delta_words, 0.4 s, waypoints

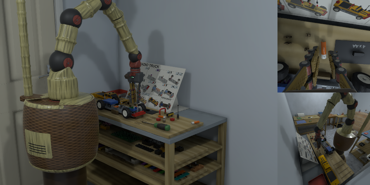R -28 625 2282, 0 100 0, 81 0 -59, 22. Camera 697, 0 25 97, 100 1 0

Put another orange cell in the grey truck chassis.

R down 30
